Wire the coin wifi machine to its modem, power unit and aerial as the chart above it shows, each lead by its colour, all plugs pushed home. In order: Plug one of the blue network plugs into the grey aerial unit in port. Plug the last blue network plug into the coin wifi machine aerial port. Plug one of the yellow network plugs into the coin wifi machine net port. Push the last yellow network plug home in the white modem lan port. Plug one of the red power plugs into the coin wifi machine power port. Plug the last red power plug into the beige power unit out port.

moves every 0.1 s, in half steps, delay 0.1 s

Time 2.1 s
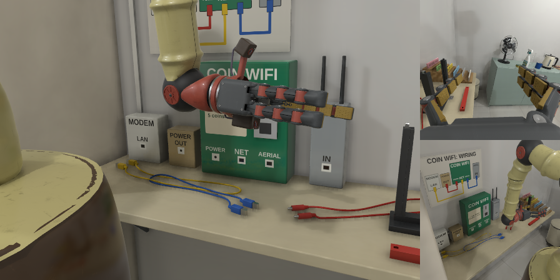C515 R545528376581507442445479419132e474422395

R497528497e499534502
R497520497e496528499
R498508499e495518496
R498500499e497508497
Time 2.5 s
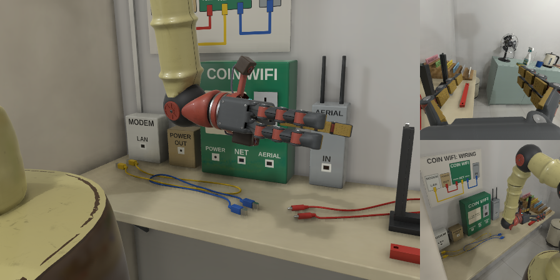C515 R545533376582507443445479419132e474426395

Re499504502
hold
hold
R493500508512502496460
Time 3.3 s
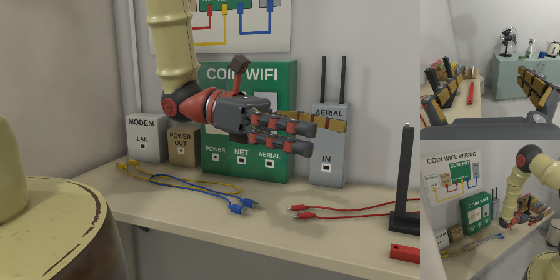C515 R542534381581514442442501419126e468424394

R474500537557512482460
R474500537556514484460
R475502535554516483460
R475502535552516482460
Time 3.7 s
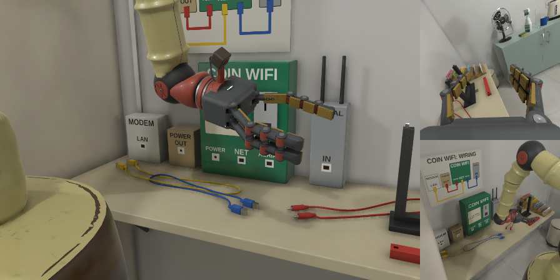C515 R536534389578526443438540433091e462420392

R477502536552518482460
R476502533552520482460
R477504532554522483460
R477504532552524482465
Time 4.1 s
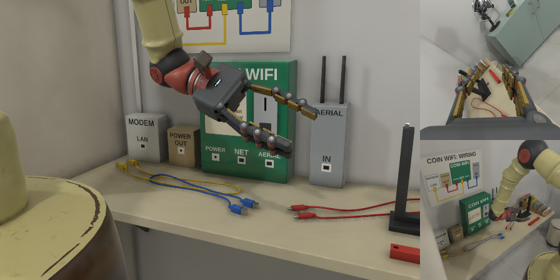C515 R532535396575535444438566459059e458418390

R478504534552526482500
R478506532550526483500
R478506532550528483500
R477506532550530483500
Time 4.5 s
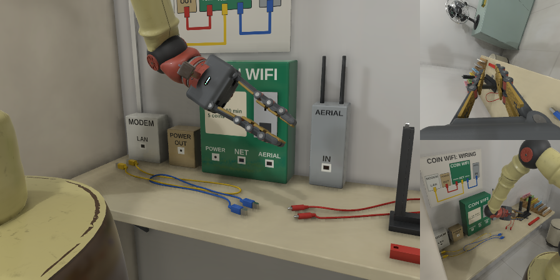C515 R527537404570547446446584503024e455417388

R478506532550530483500
R477506530547532484500
R479508530547534484500
R479508530546534486500
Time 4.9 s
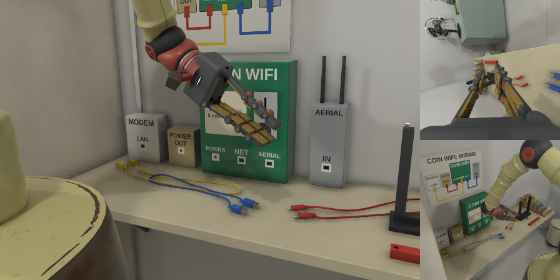C515 R523539410565556449459583538024e453416387

R480508529545536486500
R480508529545538486500
R480512529544540487500
R480512529544540487500
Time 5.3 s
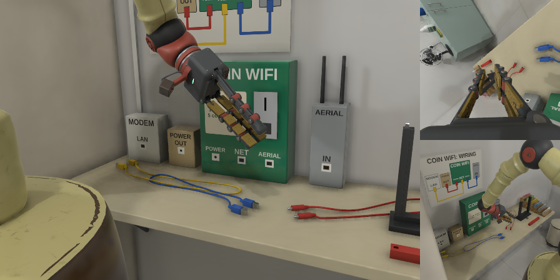C515 R518541417559565452483568571024e452416387

R481514527541540488500
R481514527541542488500
R481516527540544490500
R481518525539544490500
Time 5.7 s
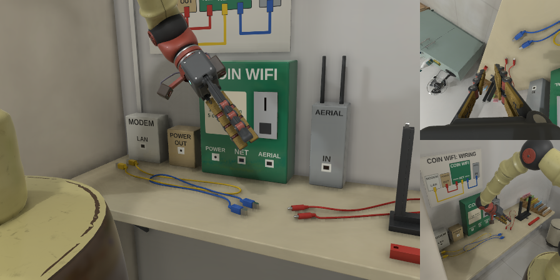C515 R514544423552573456513544589024e452417387

R484520524536546491500
R484522524536546491500
R485524522535546493500
R486528518533544494500
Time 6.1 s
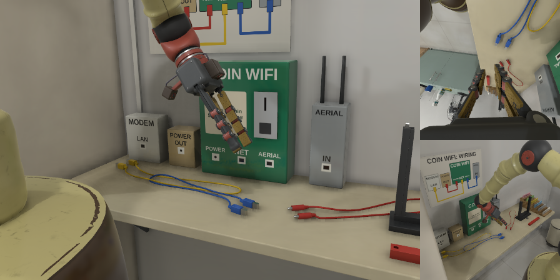C515 R511549429544581460545518587024e452419387

R488530514527540496500
R491536512518526499500
R493538508509512499500
R497526503
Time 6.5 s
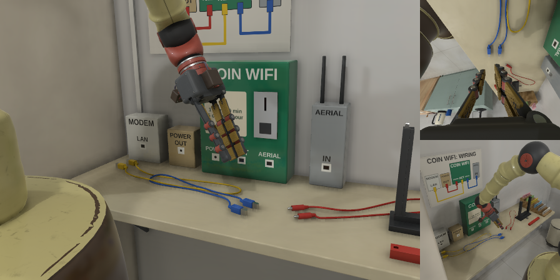C515 R508556433537586465568501573024e454422389

hold
R499496497
hold
hold
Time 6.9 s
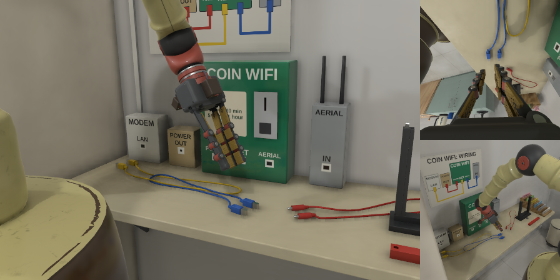C515 R507560433536586465569500572024e454423390

hold
R501496498
R501494498
hold
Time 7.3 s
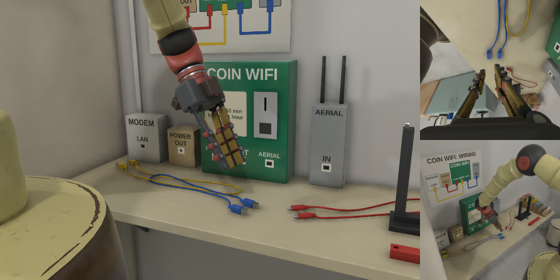C515 R508560433536586465569500573024e454423390

hold
hold
R501506496503502503505
R505516493507504505500
R506522490509506506500
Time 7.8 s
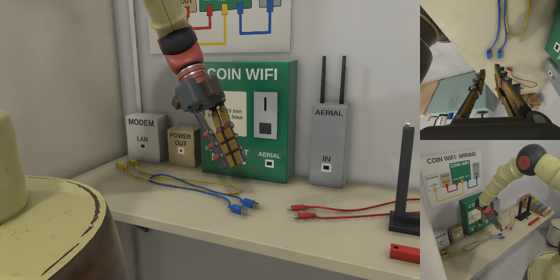C515 R508560433536587466569500572024e455423390

R506524490508506507500
R506542490513508512500
R506560490516510515500
R504564491513510512500
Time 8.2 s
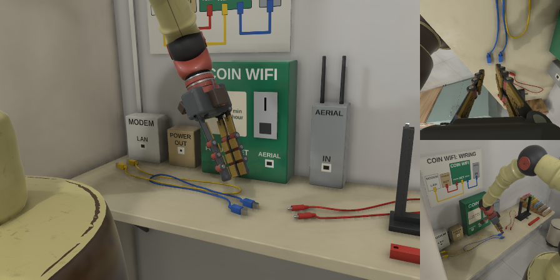C515 R509566432529591470572499569029e458425389

R502550494508506507500
R501536498
R501526498
R499518497
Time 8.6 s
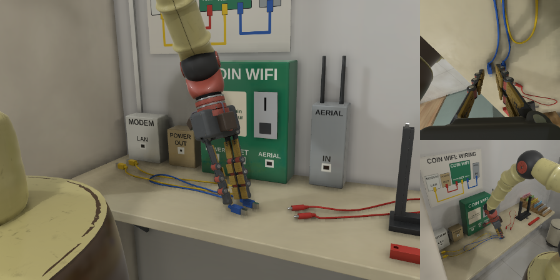C515 R510579431522594474576500565029e463431392

R497512497
R498506499
R498504499
hold
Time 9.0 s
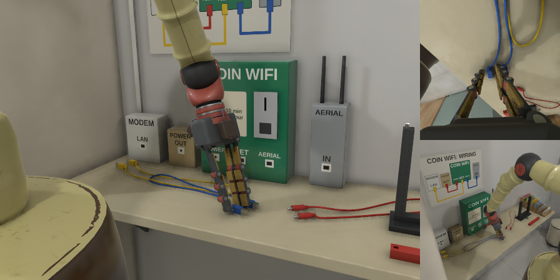C515 R510581431522594474576500565029e464432393

hold
R499502497500500500471
hold
hold
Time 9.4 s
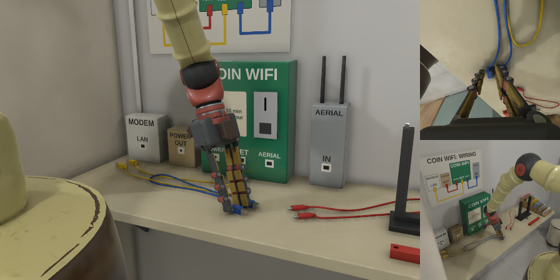C515 R510581431522594475576499565029e464432393

hold
hold
R497500497
hold
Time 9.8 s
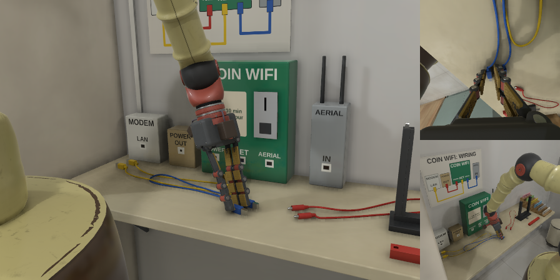C515 R510582431523594475576499565017e464432393

hold
hold
hold
hold
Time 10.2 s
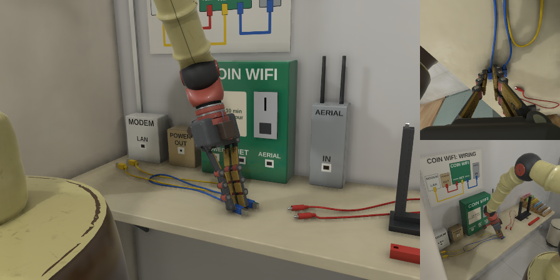C515 R510582431522594475576499565012e464432393

hold
R499470497498498499500
R503444499497492497500
R509436504493474491500
R514450503486458486500
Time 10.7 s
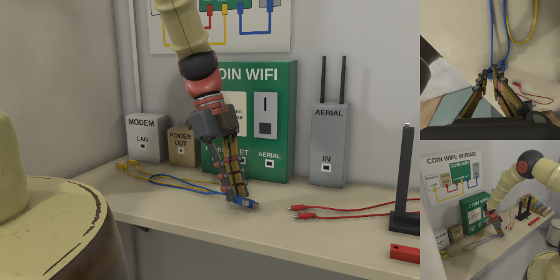C515 R510575431525594475573499568012e462429391

R520462508479448483500
R525468512477448482500
R527476513474448483500
R527480513473450483500
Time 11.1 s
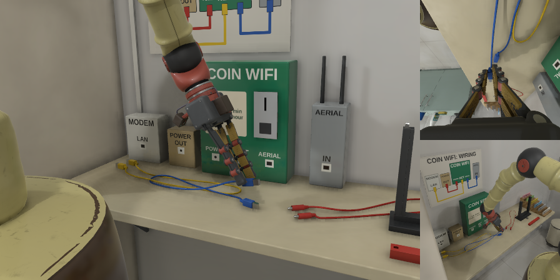C515 R516567433546585474540506592012e456427391

R527484513470450484500
R529486514468452483500
R532488513465454484500
R532492513464456483500
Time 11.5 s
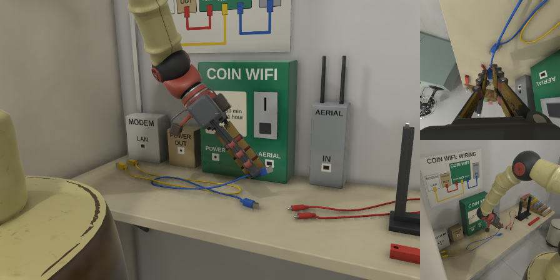C515 R521565436562575475512522597012e455429393

R531494514462458483500
R530494516460458482500
R532496517457460483500
R533500515455464482500
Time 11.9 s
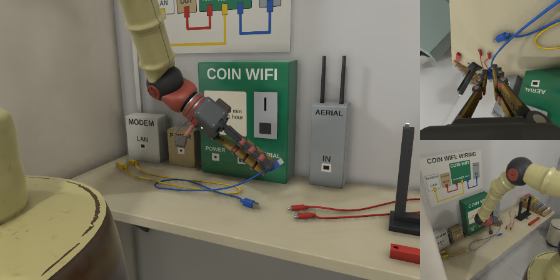C515 R527564439577560477487549586012e454435399

R533502515455466482500
R531504514454468481500
R531506514452470481500
R530508516450472480500
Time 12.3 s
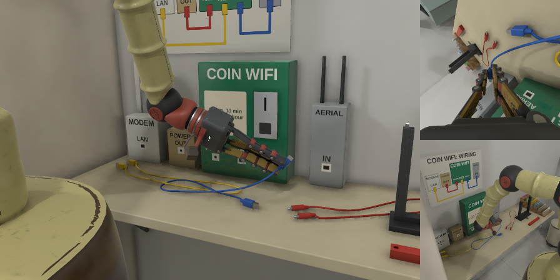C515 R535566443589540480477579557012e456446408

R529512518451474478500
R527516517451476478500
R525518514452480479500
R520518514458486481500
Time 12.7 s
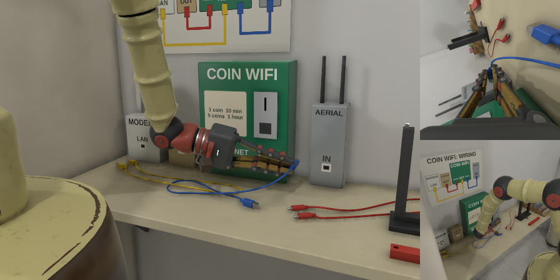C515 R540569447596523484481595526012e458456414

R516520513468490483500
R512522509478494489500
R507514505490496494500
hold
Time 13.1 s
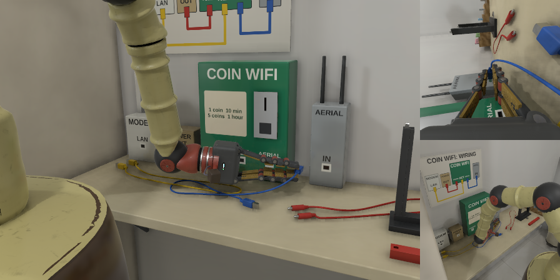C515 R544573450599511487490599504012e461469419

hold
hold
hold
hold
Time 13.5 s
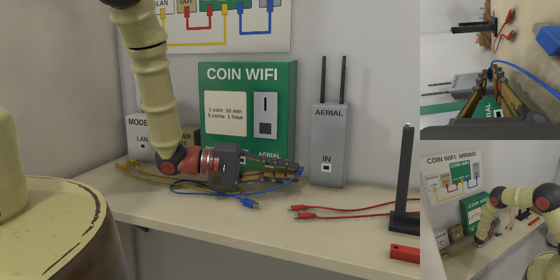C515 R544573450599510487491599504012e461470420

R515498495499500502500
R529500492497500501500
R546502488497500503500
R551504486497500503500
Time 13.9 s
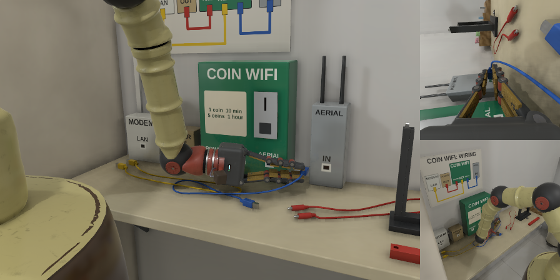C515 R548574449599510487490599503012e463470419

R547500491497500503500
R532498496
R515496500
hold
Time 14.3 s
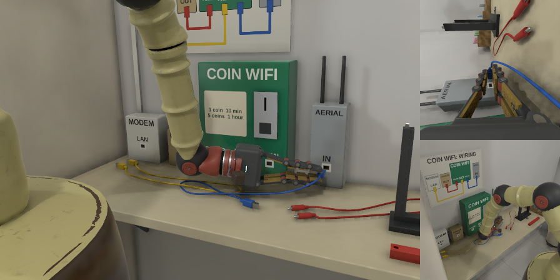C515 R556575448598512487488599501012e470471417

R498496499498500499500
hold
R499496497500500500500
hold
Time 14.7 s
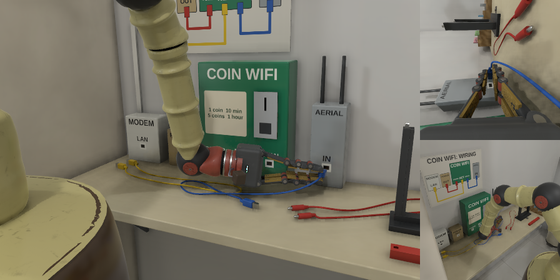C515 R556575448598512487488599500012e470471418

R501498498
R501498503499500497500
R501498507498500495500
R501498509498500495500
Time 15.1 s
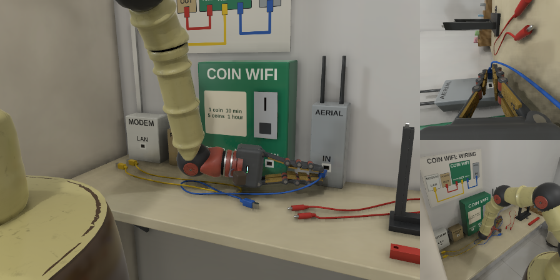C515 R557575449599510487490599499012e470473418

R502498512499498493500
R503498510499498493500
R503500508
R504496510499500497500
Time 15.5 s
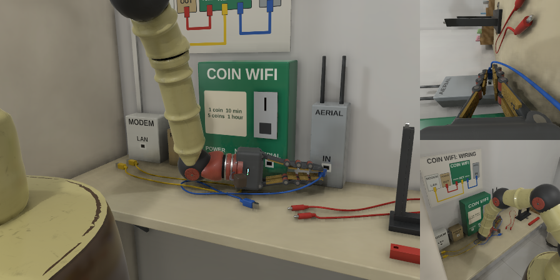C515 R558575452599506487494600498012e470476419

R503496508
R502496505
R503496503
R505496504
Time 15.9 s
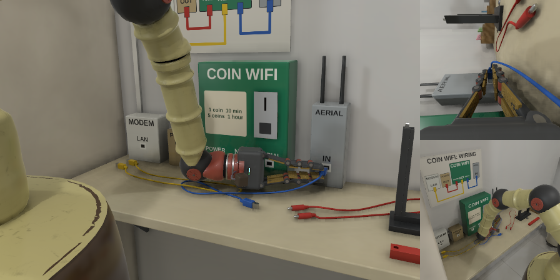C515 R558575453599505487494600497012e470477420

R505496504
R503496503
R503498503
R503498503
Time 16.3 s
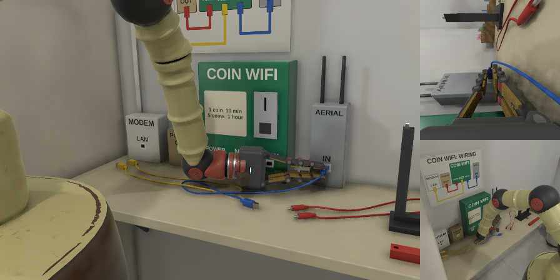C515 R559575454599505487494600498012e471478420

R503498503
hold
hold
hold
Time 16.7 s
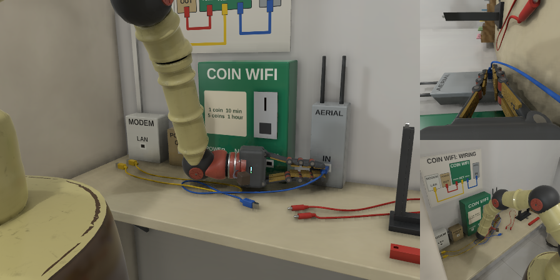C515 R560575455599505487495600498012e471478420

R505498504
R507498509
R509498514
R510498517
R510498517
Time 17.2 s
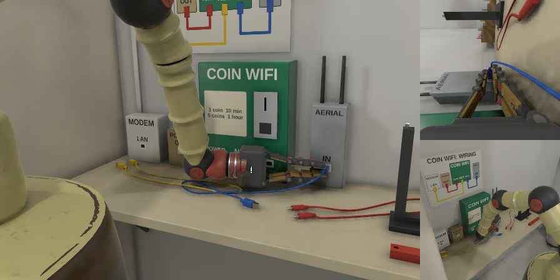C515 R560575455599505486495600498012e471479421

R510498513
R510498513
hold
hold
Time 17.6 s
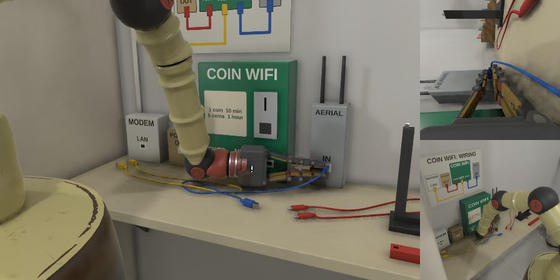C515 R560575456599505485495600497012e471480421

R504496501502498501500
R499496493500500500500
R497496490
hold
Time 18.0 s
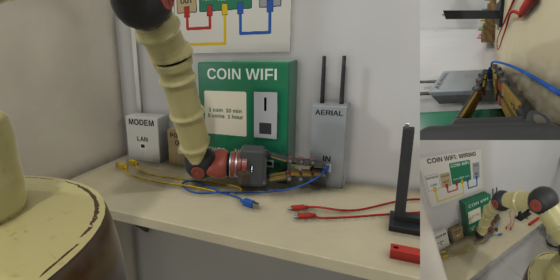C515 R560575456599505485495600497012e471480421

R497496492
hold
R497494497500500500500
hold
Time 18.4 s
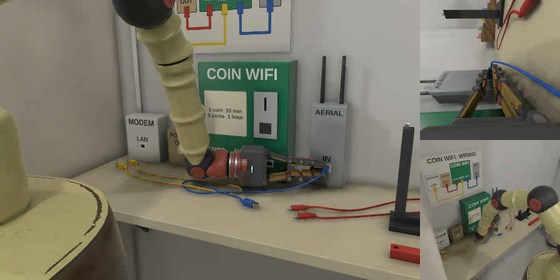C515 R560575456599505486495600497012e471479421

hold
hold
R498494495501502498514
R498494495501502498510
hold
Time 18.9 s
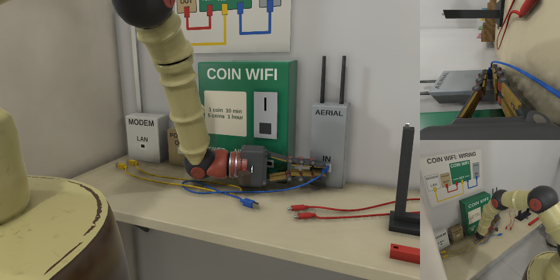C515 R560575456599505486495600497012e471479421

hold
R499496497500500500500
hold
R497498501
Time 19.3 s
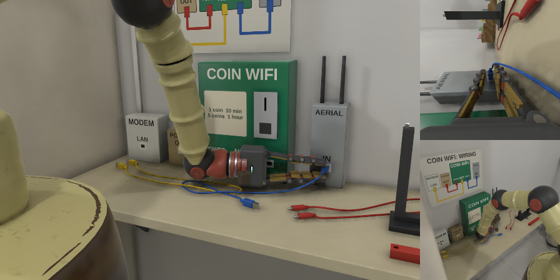C515 R560575456599505486495600497022e471479421

R474492500
R445486502502502501500
R436472498519506507500
R445460493538512513500
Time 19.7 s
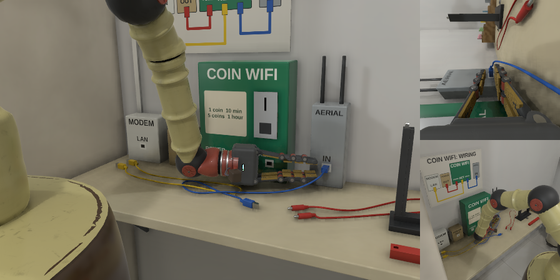C515 R553574456599506485494600499022e468477422

R456456487551516518500
R462466483555520520511
R463474479556524520500
R463480479555526518500
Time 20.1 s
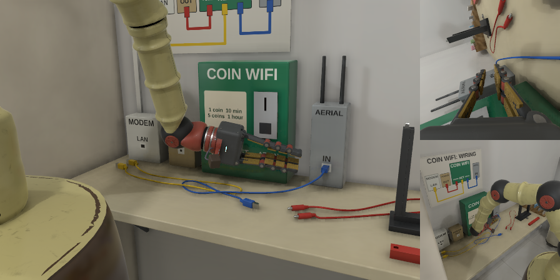C515 R544567454595524479484593534022e461462418

R463482479554528515500
R462486476554532515500
R463486474554534515500
R463488474552536514500
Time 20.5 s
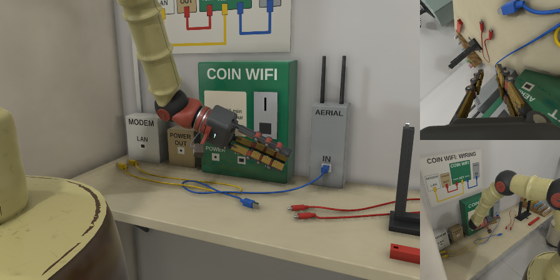C515 R535564449585545474488567573033e456446410

R465492473549538513500
R467494476546542514500
R467496476546544514500
R467496476544546513500
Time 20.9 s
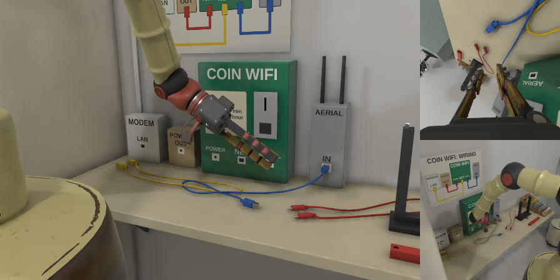C515 R528563445572562469507538592033e455438403

R467500474540546512500
R469502475539548511500
R470506477537552510500
R472508478534554512500
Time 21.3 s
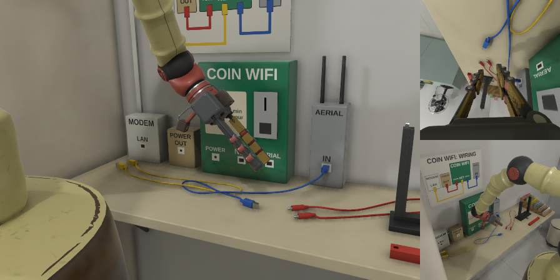C515 R522563440559574467532516593033e456434399

R477512482532550513500
R483514484525546512500
R487514488518538509500
R492516493512528507500
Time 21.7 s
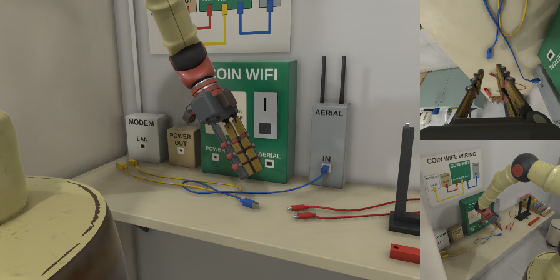C515 R517566437541585466562502578033e458432395

R495510496507514503500
hold
hold
hold
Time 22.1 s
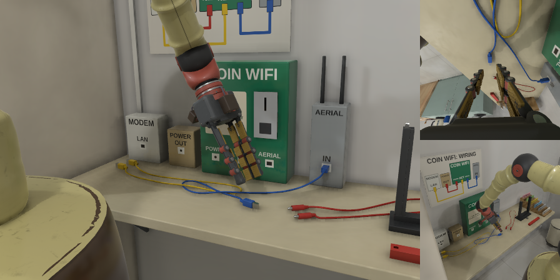C515 R516569437536587466569500573033e460432395

R499506497504500506500
R498514499509500510500
R498522499514500514500
R497526501516500515500
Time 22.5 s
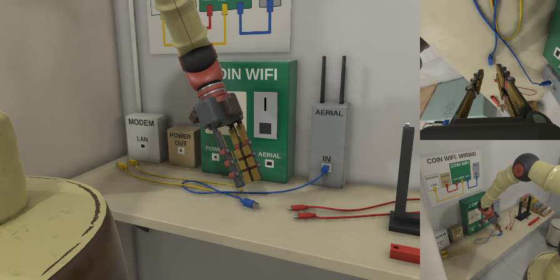C515 R516572437531590471569500573033e462432394

R498530499512500513500
R496530499509500510500
R498528499
R498524499
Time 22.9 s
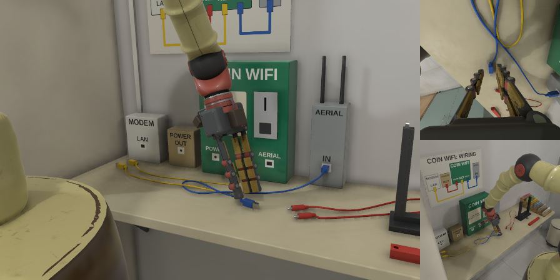C515 R516578437524594476569500572033e465434393

R498518499
R499512497
R499506497
hold
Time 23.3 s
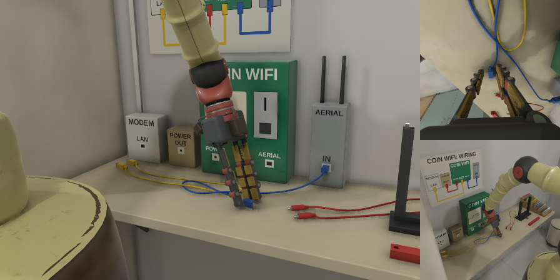C515 R516581437524594477569500572033e465436395

R497504497
hold
hold
hold
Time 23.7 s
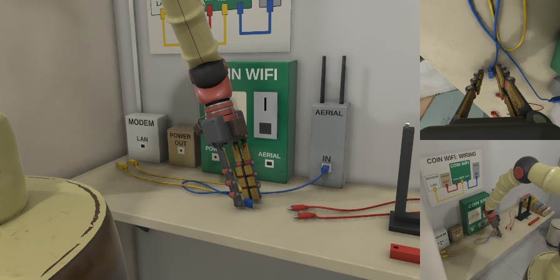C515 R516581437525594477569499572033e465436395

R497502497499500502467
hold
hold
hold
hold
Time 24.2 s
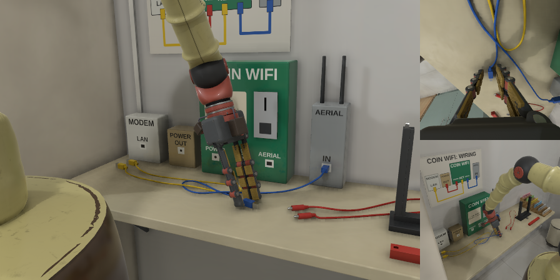C515 R516581437524594477569500572032e465436394

hold
hold
R498500495
hold
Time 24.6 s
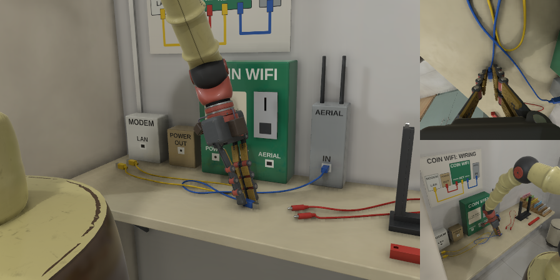C515 R516582438524594477569500572013e465436395

hold
hold
hold
R499470497499498497500
R499444497497490497500
